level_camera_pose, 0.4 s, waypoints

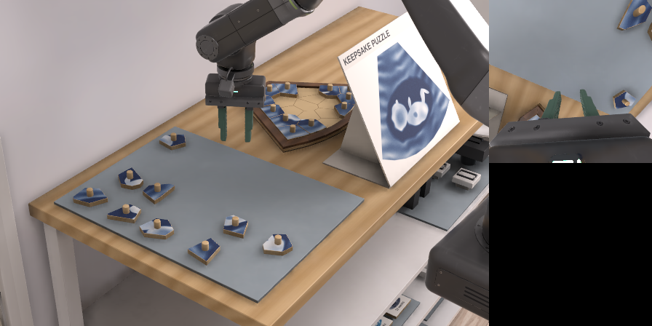R -11 808 1384, 1 100 0, -100 1 9, 37. Base. Camera 874, 0 53 85, 100 -1 0
R497702596501600500400501509037 B500500500

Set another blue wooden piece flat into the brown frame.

R466704569500600500400500506037
